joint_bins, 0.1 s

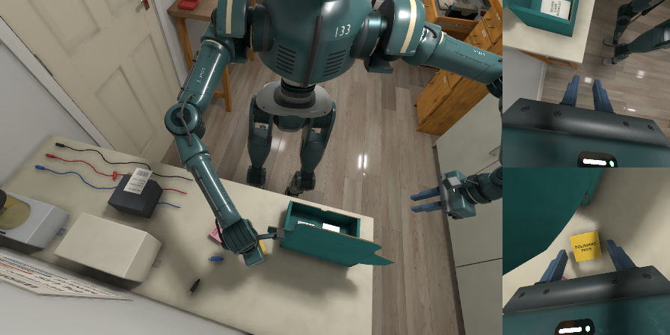R joints 73 17 -92 54 94 -74 -82, 556 -97 37, -11 18 -98, 89 46 -1, 74. L joints 62 76 -71 97 108 -79 -83, 405 351 141, -7 -43 -90, -99 17 0, 26. Torso joints 483. Base. Camera 713 -93 764, -51 -6 -86, -11 99 0

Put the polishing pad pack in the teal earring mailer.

126 127 128 125 128 129 126 171 128 128 128 128 128 128 128 61 128 128 128 128
